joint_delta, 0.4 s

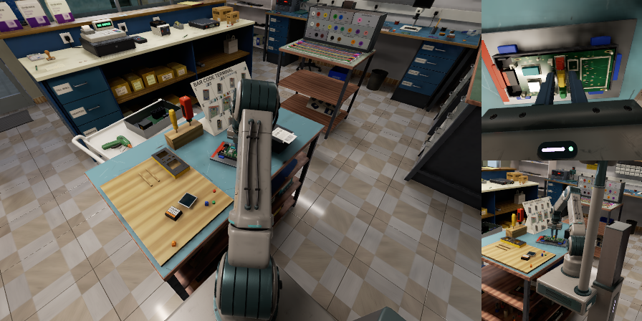R joints 49 48 10 82 -10 51 32, 503 -409 52, 0 -1 -100, -92 -38 0, 22. Torso joints 549. Base. Camera -18 93 703, 51 -49 -70, -69 -72 0

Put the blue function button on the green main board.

R496445505546506508498500 B500500500
